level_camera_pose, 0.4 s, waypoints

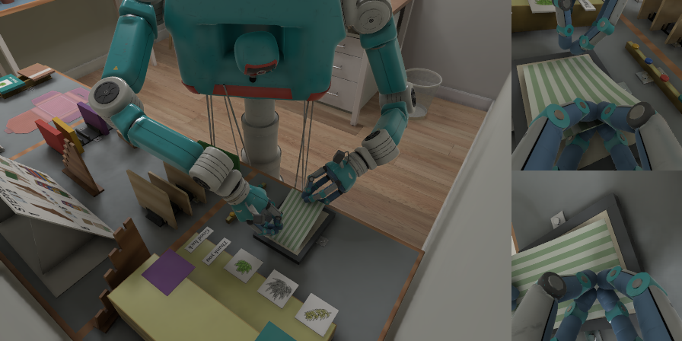R 23 640 494, 60 80 -6, -75 58 31, 4, tips 0 -9 124, 9 0 123, 0 9 124, -9 0 123. L 106 634 572, -83 41 -37, -54 -75 39, 0, tips 0 7 122, 6 0 122, 0 -7 122, -7 0 122. Camera 691, -2 68 73, 100 3 0
R506660373560580494425558531004t500500500i500500500m500500500r500500500 L526658393417541463446425539000t500500500i500500500m500500500r500500500

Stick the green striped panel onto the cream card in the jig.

R510666371560580493425559531003t500501499m500499500 L527661393417542463446425539000t500490493i483501488m502516490r515502491
